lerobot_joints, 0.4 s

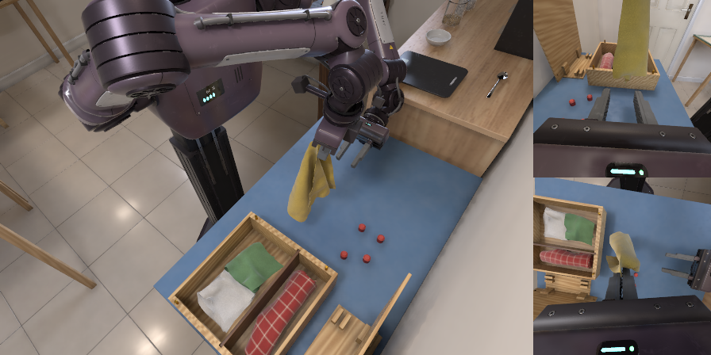R joints 128 -3 -111 93 -68 48 -15, 373 66 366, -20 -7 -98, -34 94 0, 2. L joints 32 86 -76 110 -15 48 -146, 348 200 199, 9 -95 -31, -100 -10 0, 37. Torso joints 821. Base. Camera 651 -292 901, -48 34 -80, 69 72 -10
{"right_j1.pos": 128.0, "right_j2.pos": -3.2, "right_j3.pos": -111.1, "right_j4.pos": 93.3, "right_j5.pos": -67.9, "right_j6.pos": 48.0, "right_j7.pos": -14.5, "right_grip.pos": 2, "left_j1.pos": 32.0, "left_j2.pos": 85.9, "left_j3.pos": -75.7, "left_j4.pos": 110.2, "left_j5.pos": -15.4, "left_j6.pos": 48.1, "left_j7.pos": -146.2, "left_grip.pos": 33, "t1.pos": 821.1, "forward.pos": 0.0, "left.pos": 0.0, "turn_left.pos": 0.0}

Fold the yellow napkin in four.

{"right_j1.pos": 130.3, "right_j2.pos": -6.0, "right_j3.pos": -113.2, "right_j4.pos": 92.3, "right_j5.pos": -66.6, "right_j6.pos": 50.0, "right_j7.pos": -25.0, "right_grip.pos": 0, "left_j1.pos": 32.0, "left_j2.pos": 85.9, "left_j3.pos": -75.7, "left_j4.pos": 110.2, "left_j5.pos": -15.4, "left_j6.pos": 48.1, "left_j7.pos": -146.2, "left_grip.pos": 33, "t1.pos": 821.1, "forward.pos": 0.0, "left.pos": 0.0, "turn_left.pos": 0.0}
